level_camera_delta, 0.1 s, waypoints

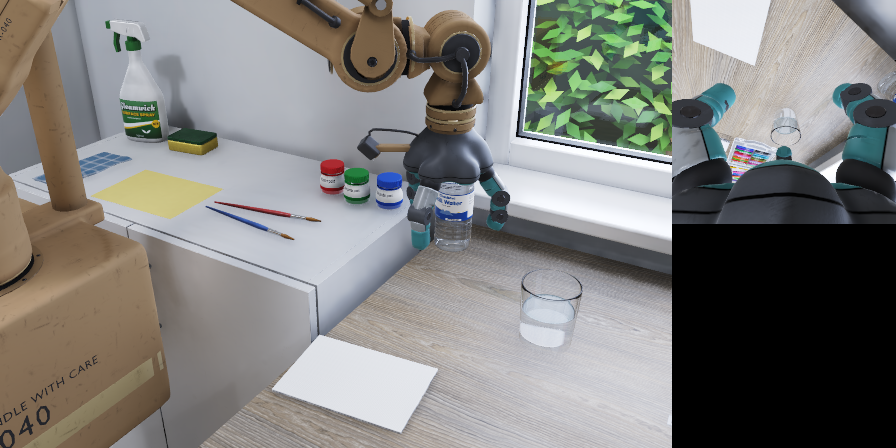R 129 405 805, -1 100 0, 57 0 82, 107, tips 0 -64 120, 55 32 119, -55 32 120. Camera 1353, -1 46 89, 100 3 0

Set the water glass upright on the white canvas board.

R577527501500500499501t500500500i501501501m500499500
